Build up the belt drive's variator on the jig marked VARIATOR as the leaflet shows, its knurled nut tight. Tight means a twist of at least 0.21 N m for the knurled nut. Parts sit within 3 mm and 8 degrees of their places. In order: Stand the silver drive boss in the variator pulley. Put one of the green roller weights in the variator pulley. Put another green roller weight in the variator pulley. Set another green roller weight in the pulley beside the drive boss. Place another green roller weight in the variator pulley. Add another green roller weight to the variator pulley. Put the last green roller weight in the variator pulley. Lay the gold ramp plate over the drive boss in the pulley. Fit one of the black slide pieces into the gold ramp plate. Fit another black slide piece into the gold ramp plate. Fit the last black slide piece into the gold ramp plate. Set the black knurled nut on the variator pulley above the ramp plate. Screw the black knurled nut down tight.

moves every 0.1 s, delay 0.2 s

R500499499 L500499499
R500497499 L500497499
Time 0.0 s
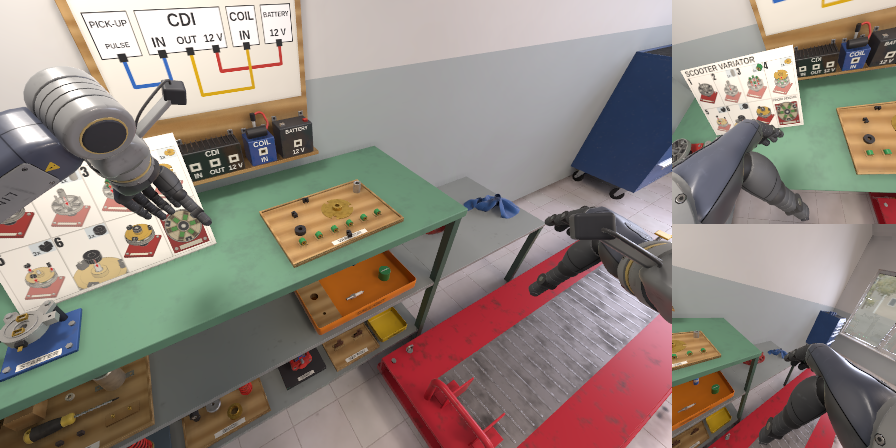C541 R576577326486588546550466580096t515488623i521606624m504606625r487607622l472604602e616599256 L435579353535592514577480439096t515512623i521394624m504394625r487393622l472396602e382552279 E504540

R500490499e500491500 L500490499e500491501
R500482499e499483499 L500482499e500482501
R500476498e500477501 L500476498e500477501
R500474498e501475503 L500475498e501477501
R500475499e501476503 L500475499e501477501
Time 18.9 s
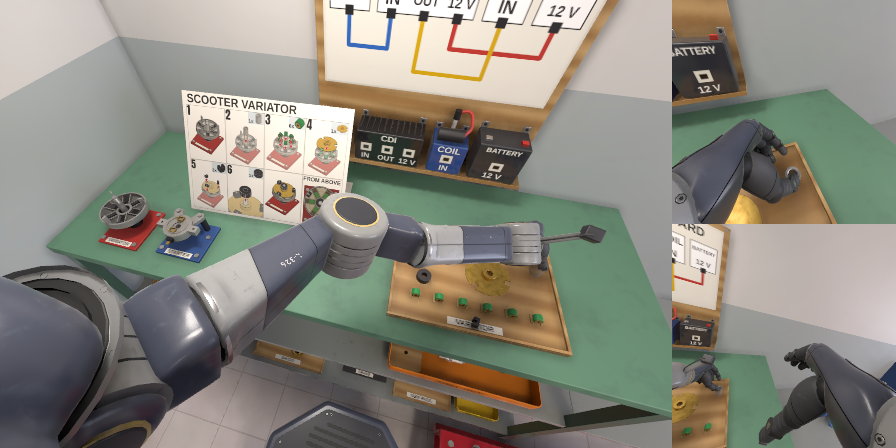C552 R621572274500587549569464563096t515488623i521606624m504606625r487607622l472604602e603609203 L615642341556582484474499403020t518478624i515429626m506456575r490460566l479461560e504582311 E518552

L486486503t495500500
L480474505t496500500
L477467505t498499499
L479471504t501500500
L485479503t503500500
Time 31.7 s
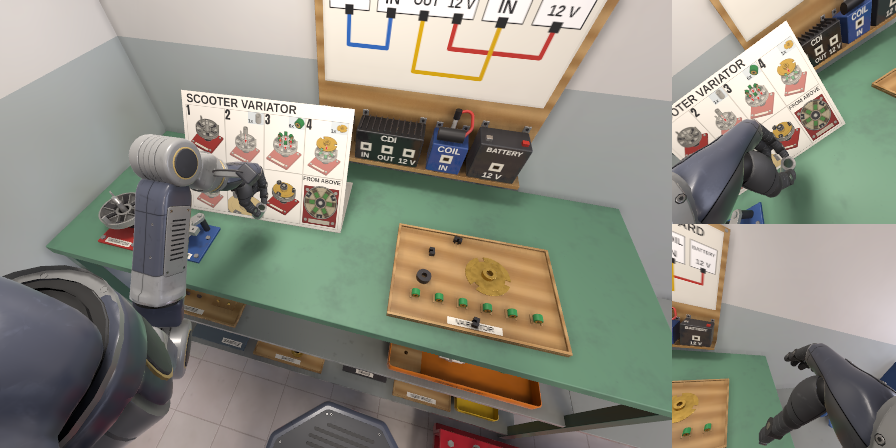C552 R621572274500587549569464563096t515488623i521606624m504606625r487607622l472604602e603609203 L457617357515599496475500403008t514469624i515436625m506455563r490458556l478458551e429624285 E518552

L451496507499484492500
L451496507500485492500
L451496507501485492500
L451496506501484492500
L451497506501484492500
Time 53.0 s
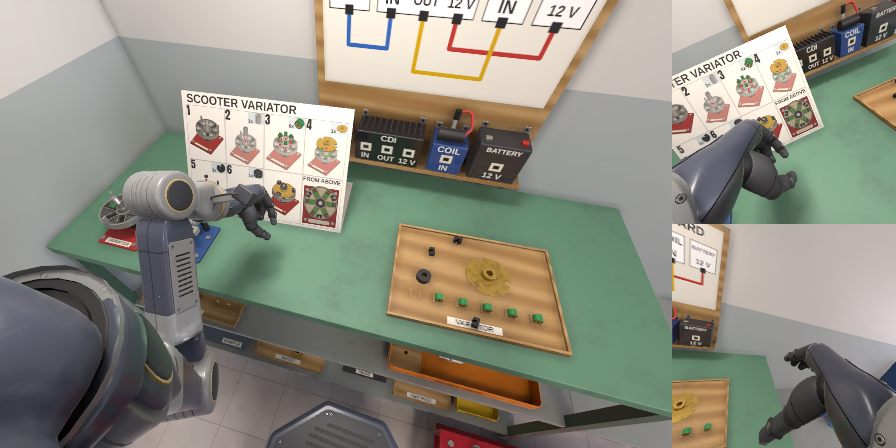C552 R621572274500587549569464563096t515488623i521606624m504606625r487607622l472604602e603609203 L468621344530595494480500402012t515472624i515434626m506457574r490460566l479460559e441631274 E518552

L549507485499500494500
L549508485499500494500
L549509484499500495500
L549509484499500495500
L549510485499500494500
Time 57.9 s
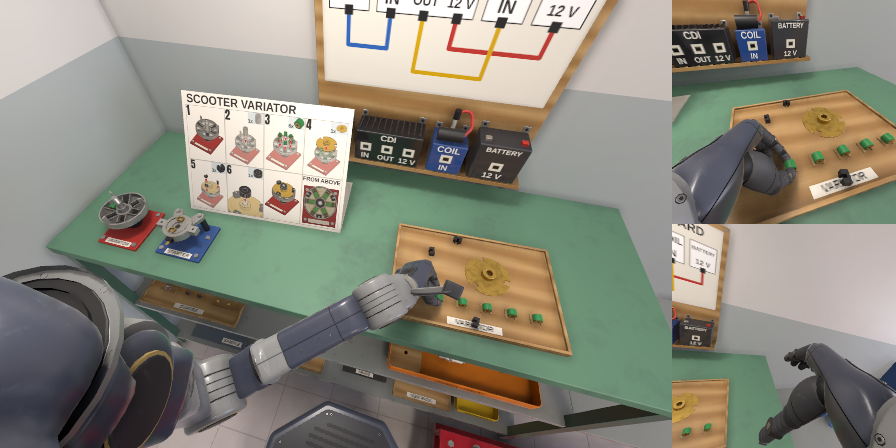C552 R621572274500587549569464563096t515488623i521606624m504606625r487607622l472604602e602609203 L554648320556582489481500402002t515466624i516443626m507456568r490460560l479460554e451632272 E518552

L499493499m500500497l500499498
L493483502
L481472505501500502500m500499498r500499499l500499499
L469469508501500504500
L460474510500501504500
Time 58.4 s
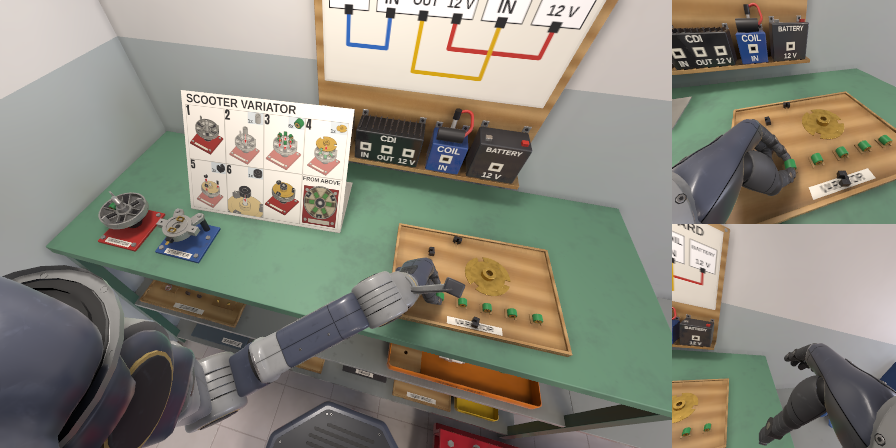C552 R621572274500587549569464563096t515488623i521606624m504606625r487607622l472604602e602609203 L553645321556582489481500402002t515466624i517443626m507456564r490459557l478459552e451632272 E518552

L455480512500501504500r499499499
L453483513501501504500
L452485513501500504500
L451487514501500505500
L451488514501500505500
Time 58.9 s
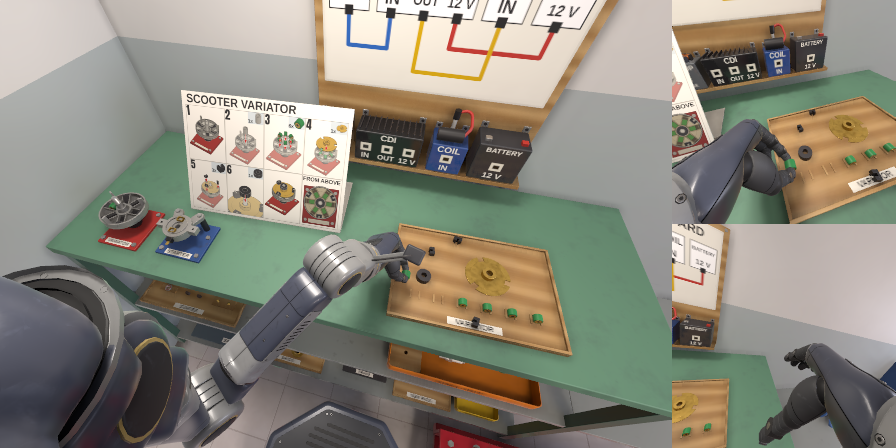C552 R621572274500587549569464563096t515488623i521606624m504606625r487607622l472604602e603609203 L532632327550586490480500402002t515466624i517443626m507455563r490458556l478459551e449633266 E518552

L451489513501501504500
L451490513501501504500
L451491514501500504500e493499509
L451492514500500504500
L450493513500500505500
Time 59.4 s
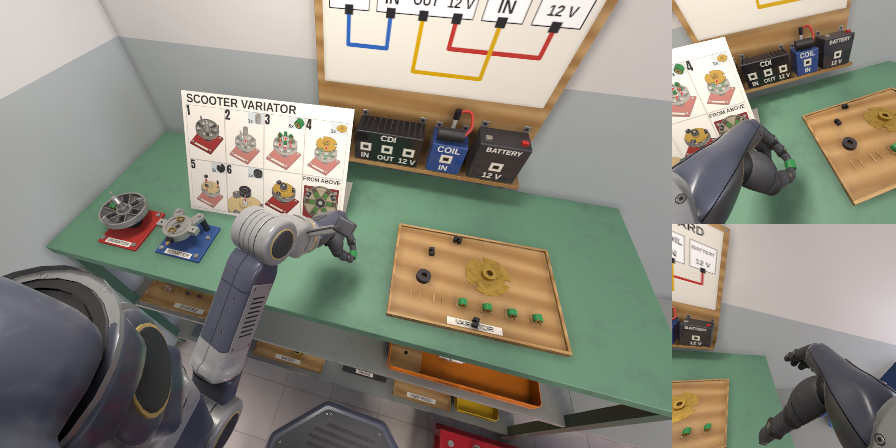C552 R621572274500587549569464563096t515488623i521606624m504606625r487607622l472604602e603609203 L504625335543590491480500402002t515466624i517443626m507455563r490458556l478459551e449633263 E518552

L451493513501500505500
L451493514501500504500
L451493514501500504500
L451494513501500504500
L451495513501500504500t503485495r500499500
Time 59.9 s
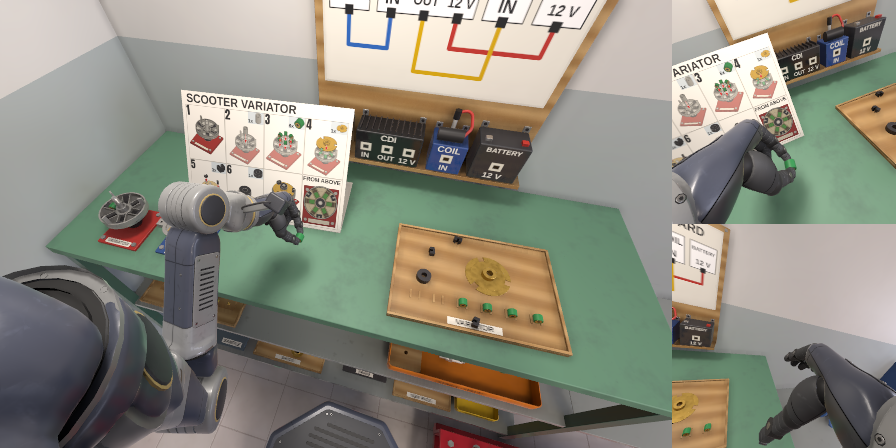C552 R621572274500587549569464563096t515488623i521606624m504606625r487607622l472604602e603609203 L477622342535593493480500402002t515466624i517443626m507455563r490458556l478459551e443632271 E518552

L451495514501501505500e477491514
L451496514501500505500
L450497513501500504500
L451497513501500504500
L451497513501500504500
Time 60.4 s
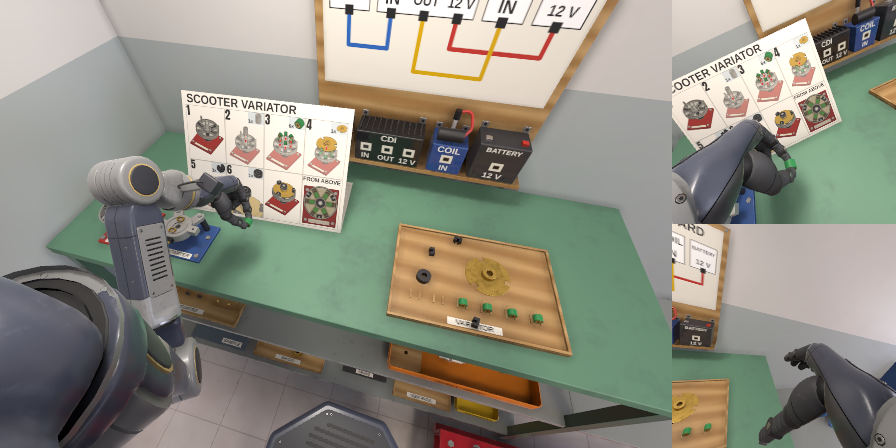C552 R621572274500587549569464563096t515488623i521606624m504606625r487607622l472604602e603609203 L450619350527596494479500402002t516466624i517443626m507455563r490457556l478459551e433628278 E518552

L451498513501500504500
L451498513501500505500
L451499513501500505500e477485507
L451500513501500504500
L452501513501500504500
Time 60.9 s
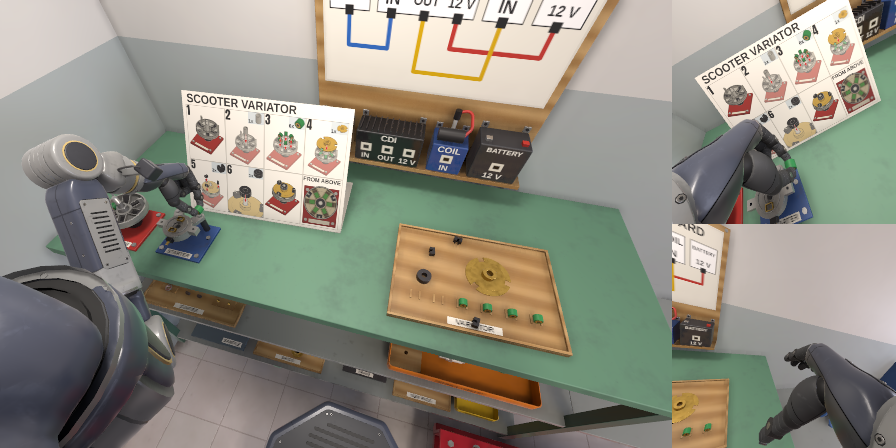C552 R621572274500587549569464563096t515488623i521606624m504606625r487607622l472604602e603609203 L422618358520598495478500402002t516466624i517443626m507455563r490457556l478459551e421621284 E518552

L452502514502500505500
L452504513502500505500
L452506513502500505500
L454510512501500505500
L457515511501500504500
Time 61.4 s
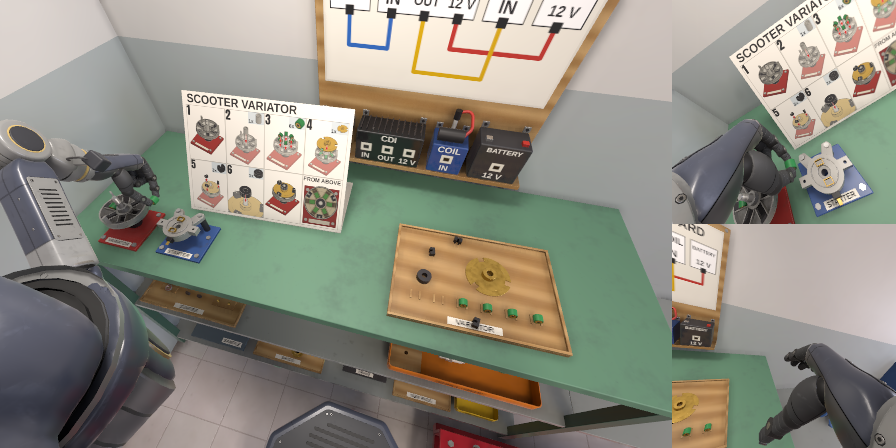C552 R621572274500587549568464563096t515488623i521606624m504606625r487607622l472604602e603610203 L395620366512599497478500402002t516466624i517443626m507455563r490457556l478459551e410612288 E518552

L467516509502499504500
L482515505
L493511501501500502500
L499505499
hold
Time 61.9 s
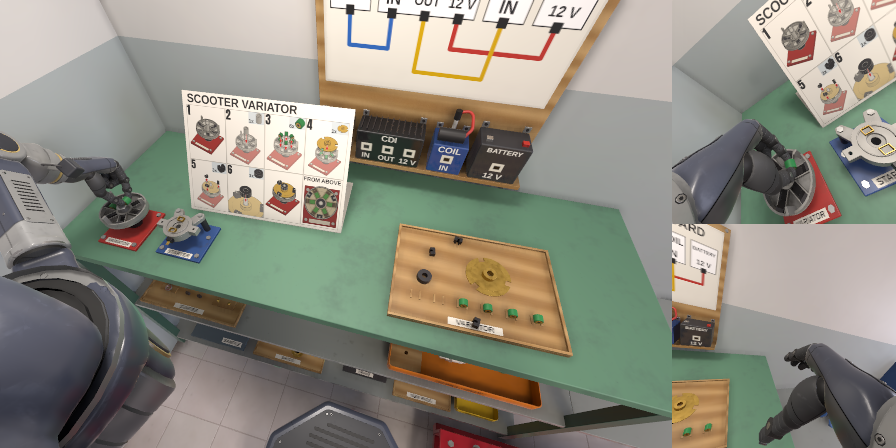C552 R621572274500587549568464563096t515488623i521606624m504606625r487607622l472604602e603610203 L375627372506600499478500402002t516466624i517443626m507455563r490457556l478459551e405605291 E518552

hold
hold
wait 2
L501499500
hold
L501498499
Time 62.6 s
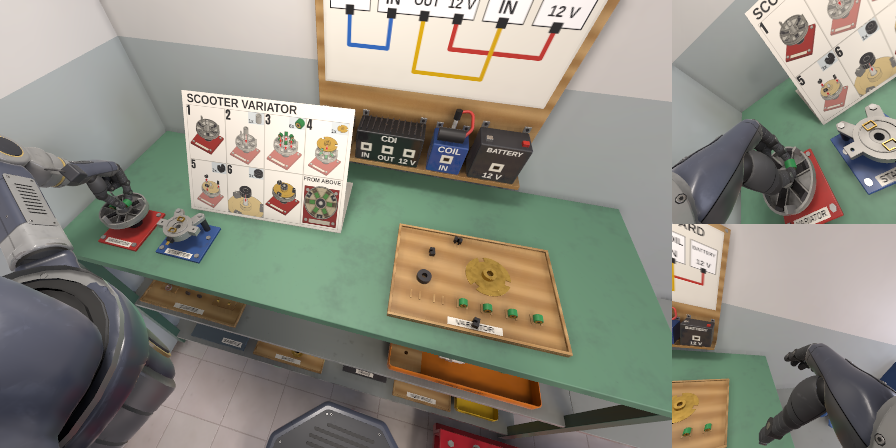C552 R621572274501587549568464563096t515488623i521606624m504606625r487607622l472604602e603609203 L374629372505600499478500402002t516466624i517443626m507455563r490457556l478459551e405606291 E518552

hold
hold
L500502499
L499505499
L499508499
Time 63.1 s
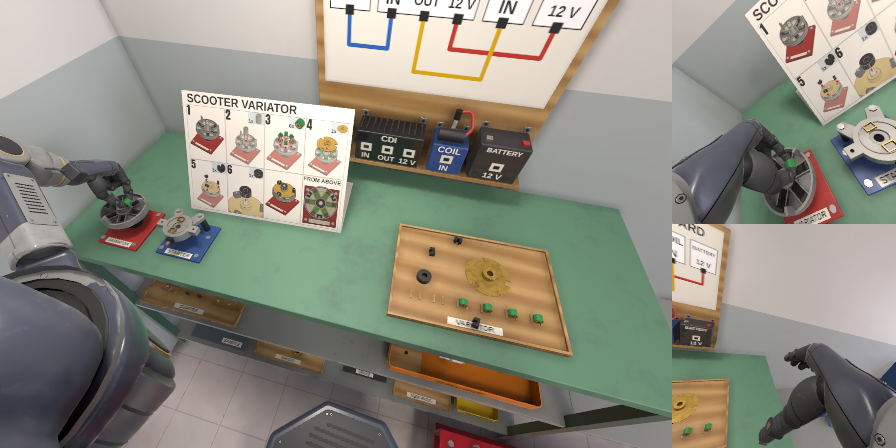C552 R621572274501587549568464563096t515488623i521606624m504606625r487607622l472604602e603609203 L374629372505600499478500402002t516466624i517443626m507455563r490457556l478459551e405606291 E518552

L499509499t503485495i501514495
L500510499
L500509499
L500507499
L500505499
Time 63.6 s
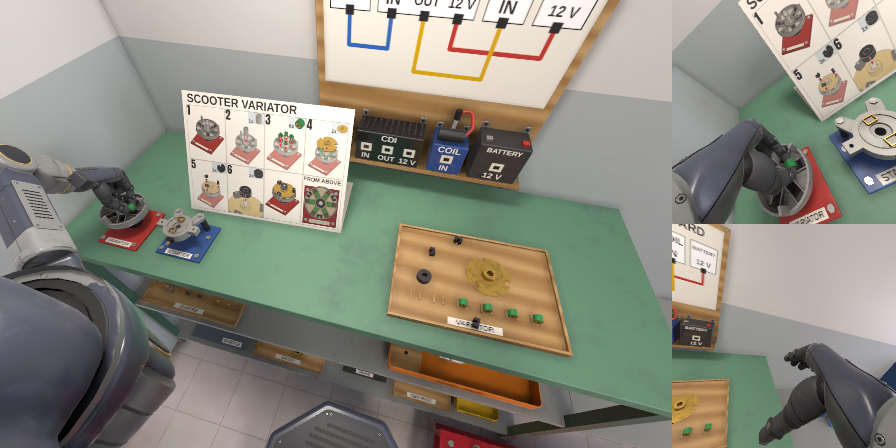C552 R621572274500587549568464563096t515488623i521606624m504606625r487607622l472604602e603610203 L374634372505600499478500402002t517466624i516442626m507455563r490457556l478459551e406607291 E518552

hold
hold
hold
L500500499t501489496i502511496
L500501499t500496499i500504499
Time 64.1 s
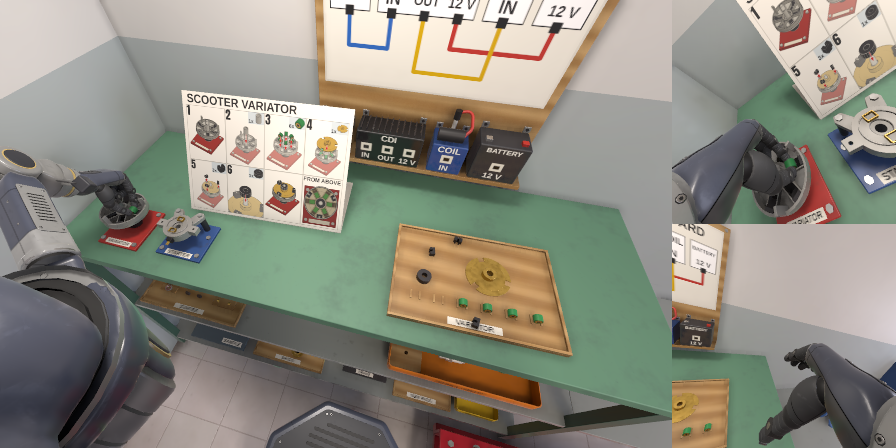C552 R621572274500587549569464563096t515488623i521606624m504606625r487607622l472604602e603610203 L374636372505600499478500402002t517466624i516442626m507455563r490457556l478459551e407608290 E518552

Lt500501500i500499500
Lt501502500i500498500
Lt501503500i500497500
Lt500504500i499496500
Lt499504500i499495500m500500502r500501502l500501501
Lt498501500m500501507r500502506l501502505
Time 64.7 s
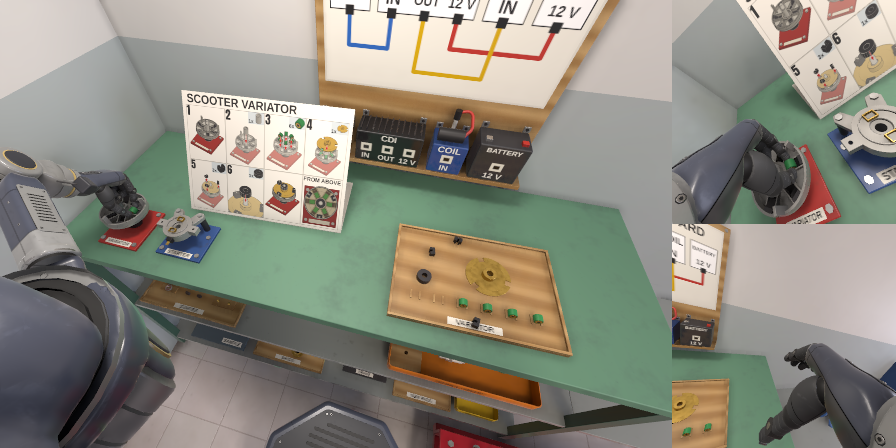C552 R621572274500587549569464563096t515488623i521606624m504606625r487607622l472604602e603610203 L374636372505600499478500402006t517469624i516440626m507455563r490457556l478459551e407608290 E518552

L500498499t498500500i499495500m500500505r500501505
L500495499m500500503r500501503l500501503e496497499
L502489499m500501504r500500503l500500502e495497499
L509478496499500498500i500500499
L520470493499500497500i500501500m500501504r500500502l501500502
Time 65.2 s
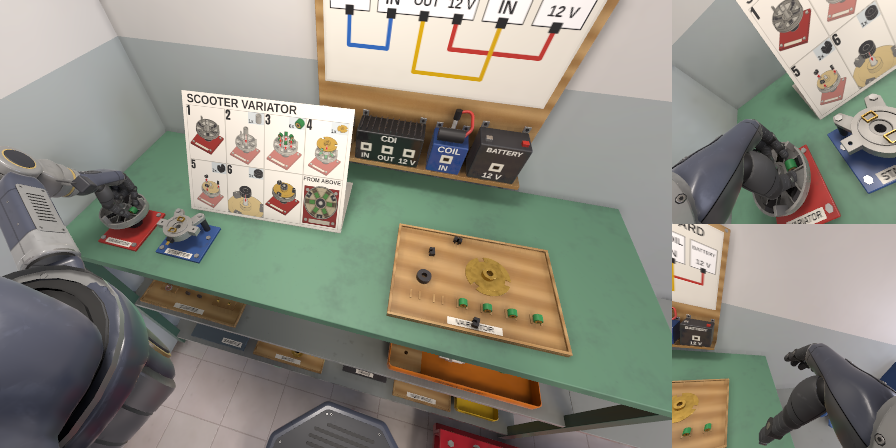C552 R621572274500587549569464563096t515488623i521606624m504606625r487607622l472604602e603610203 L374635372505600499478500402012t515472624i515434626m507456569r490459561l479461556e406608290 E518552

L533473490500500497500r500500502
L544481486499500496500m499499502l500500502
L549488485498500495500r500500502l500500502
L550492485499500495500r500501501
L550494484499500495500r500501501
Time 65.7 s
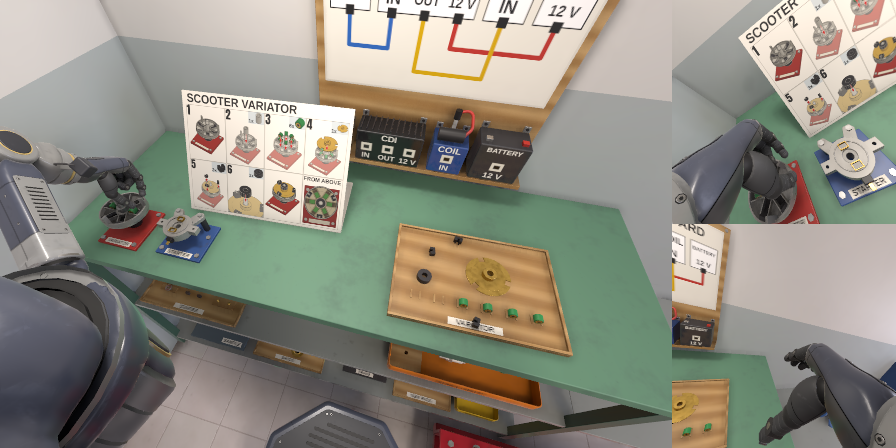C552 R621572274501587549569464563096t515488623i521606624m504606625r487607622l472604602e603609203 L388623368510600498478500402011t515472624i515434626m507457573r490459565l479461558e409611288 E518552

L550495484498500495500
L550497484498500495500e518514491
L550498484499500495500e518514490
L551499485499500495500e520513491
L551500485499500496500e521512491
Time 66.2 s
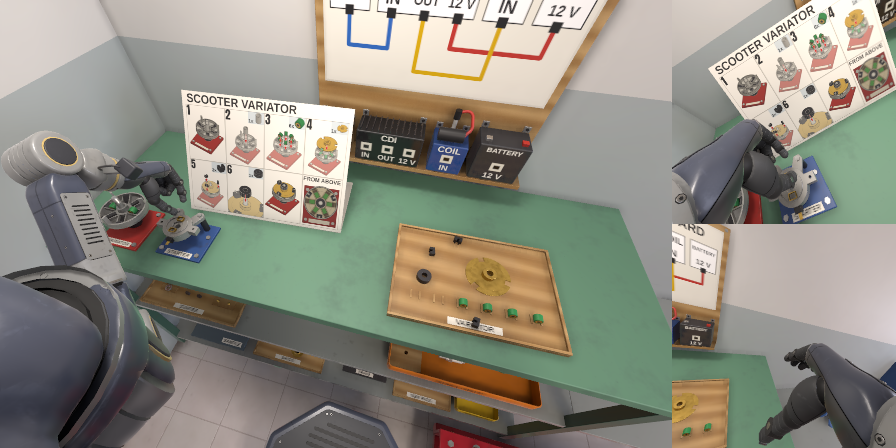C552 R621572274500587549569464563096t515488623i521606624m504606625r487607622l472604602e603609203 L416620360518598496479500402011t515472624i515434626m506456574r490460566l478461560e419620284 E518552

L550500485499500496500
L549501484499500495500
L549501484499500495500
L550501485499500495500
L550502485499500495500
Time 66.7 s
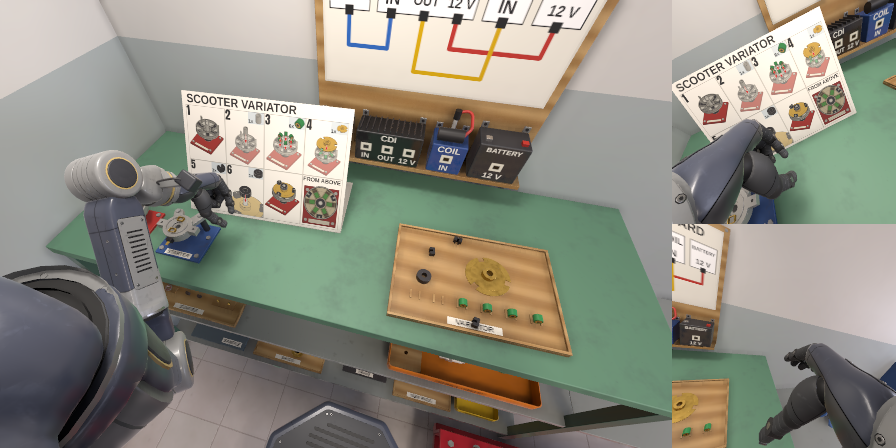C552 R621572274500587549569464563096t515488623i521606624m504606625r487607622l472604602e603609203 L445620351526597495479500402011t515472624i515434626m506456574r490460566l478461560e431627278 E518552

L549503485499500496500
L549504485499500496500
L550504485499500495500
L550504484499500495500
L549504484499500496500
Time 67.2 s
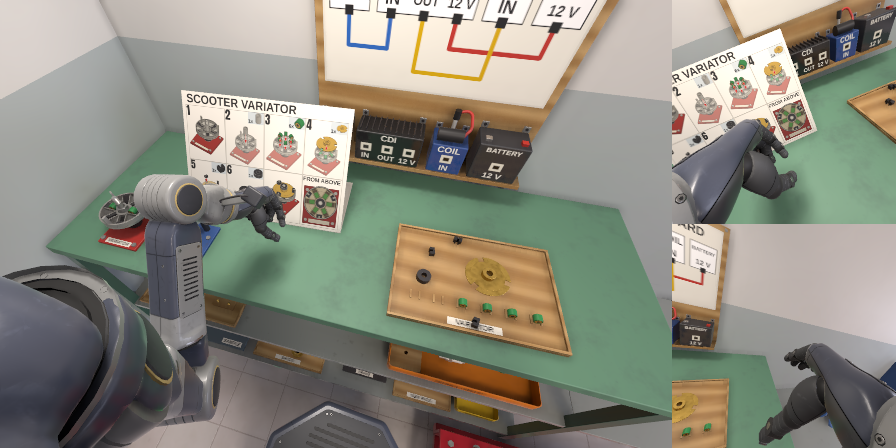C552 R621572274500587549569464563096t515488623i521606624m504606625r487607622l472604602e603609203 L473621343533594493480500402011t515472624i515434626m506456574r490460566l478461560e442631272 E518552

L549505485499500496500
L549506485499500495500
L549507485500500495500
L548507485500500496500e500500501
L548507485499500496500
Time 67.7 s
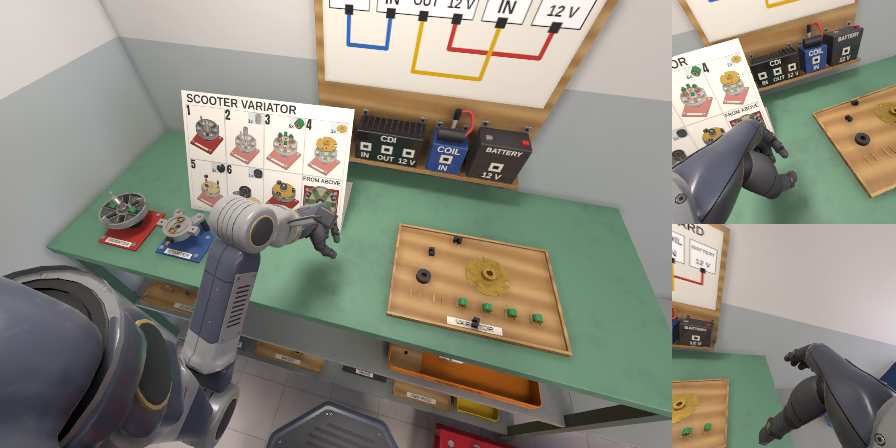C552 R621572274500587549569464563096t515488623i521606624m504606625r487607622l472604602e602609203 L502624335541591491480499402011t515472624i515434626m506456574r490460566l478461560e448633266 E518552

L548508486499499495500
L549509485499499495500
L548510485500500495500
L548512486500500495500
L547513486499500495500
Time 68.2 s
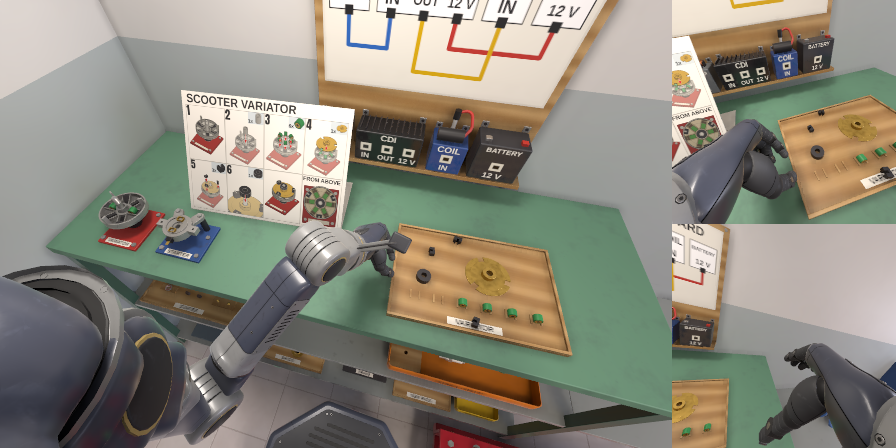C552 R621572274500587549569464563096t515488623i521606624m504606625r487607622l472604602e603609203 L530628327548587490480499402011t515472624i515434626m506456574r490460566l478461560e449632271 E518552

L544515487499500495500e510495523
L540517489499499496500
L528515492500499497500
L515511495500500498500
L505506498
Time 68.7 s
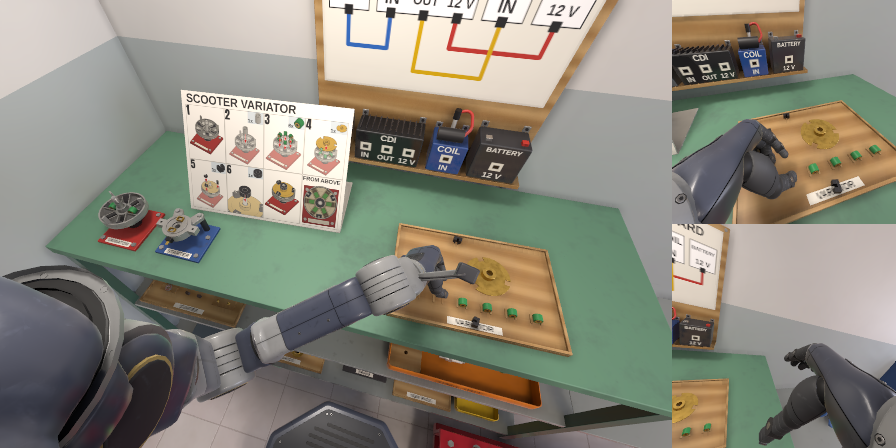C552 R621572274500587549569464563096t515488623i521606624m504606625r487607622l472604602e603609203 L556636320555583489480500402011t515472624i515434626m506456574r490460566l478461560e454630283 E518552

L500502500
hold
hold
L499499500500500499500
hold
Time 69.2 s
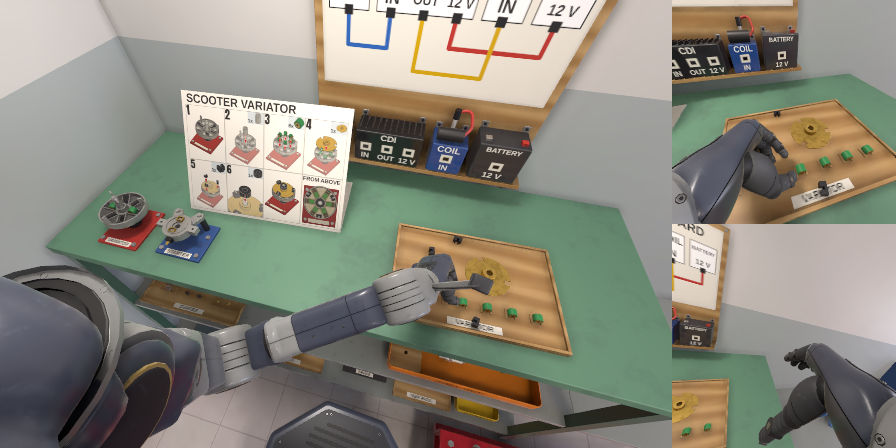C552 R621572274500587549569464563096t515488623i521606624m504606625r487607622l472604602e603609203 L561640319556582489480500402011t515472624i515434626m506456574r490460566l478461560e455629284 E518552

L501502499
L505508498
L508513497
L510516497
L509514497
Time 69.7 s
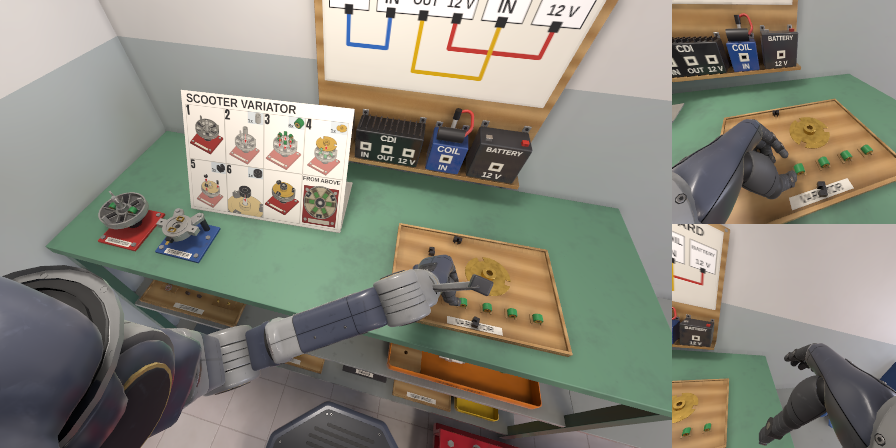C552 R621572274500587549569464563096t515488623i521606624m504606625r487607622l472604602e603609203 L562642318556582488480500402011t515472624i515434626m506456574r490460566l479461560e456629283 E518552

L505509499
L502504499
hold
hold
hold
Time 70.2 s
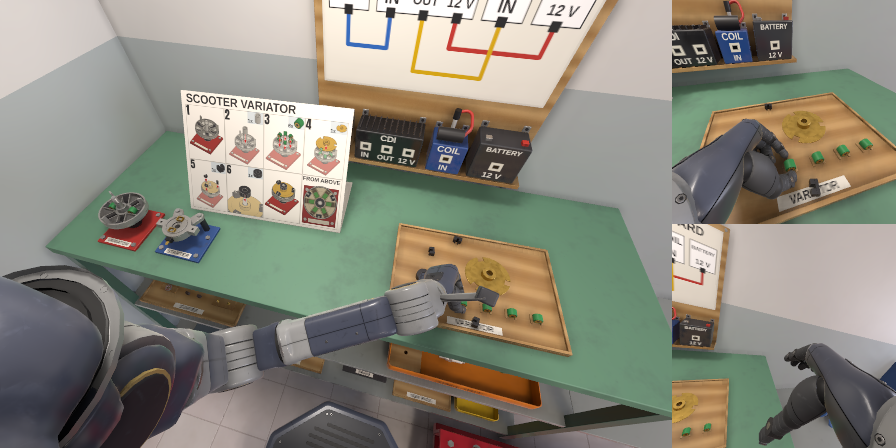C552 R621572274500587549569464563096t515488623i521606624m504606625r487607622l472604602e602609203 L566648317556582489480500402011t515472624i515434626m506456574r490460566l479461560e457629284 E518552

hold
hold
L498499500
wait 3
L498500499t500495500i501507500
L498501499
Lt500495500i501507500
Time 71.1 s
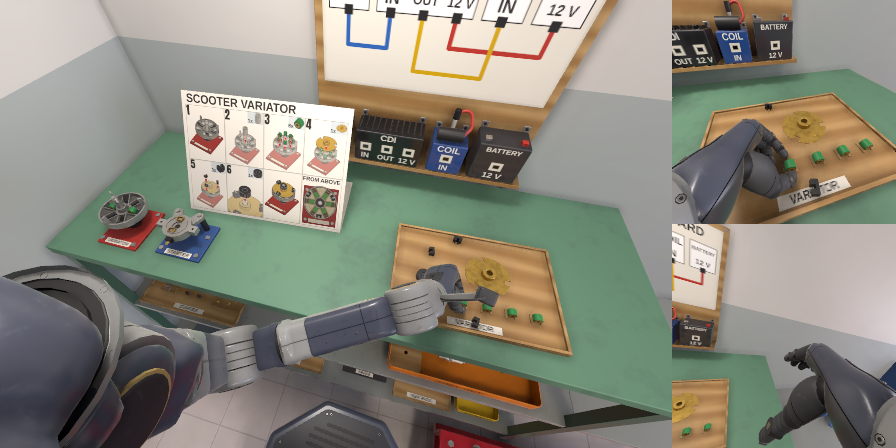C552 R621572274500587549569464563096t515488623i521606624m504606625r487607622l472604602e603609203 L566648318556582489480500402011t515471624i515434626m506456574r490460566l478461560e457629284 E518552

L499500500t500496500i501507500
Lt500498499i500504498
Lt500493497i501509496m500500498r500500498l500500498
L499499499t501486495i502513494m500500497r500500497l501500497
L499494499t501485495i502513495r500500497
